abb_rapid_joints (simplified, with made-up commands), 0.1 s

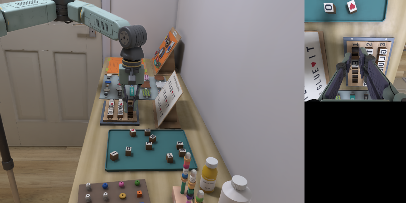R joints -82 96 96 109 86 82 42, 646 225 61, 0 0 -100, -93 -38 0, 18. Torso joints 609. Base. Camera 942 -554 493, -24 86 -44, 95 30 6
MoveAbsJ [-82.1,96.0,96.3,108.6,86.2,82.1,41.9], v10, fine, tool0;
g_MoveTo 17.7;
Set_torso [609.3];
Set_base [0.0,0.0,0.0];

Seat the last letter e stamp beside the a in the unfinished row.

MoveAbsJ [-81.9,95.1,97.6,108.5,87.4,81.1,41.6], v100, fine, tool0;
g_MoveTo 10.0;
Set_base [-0.1,-0.1,0.0];
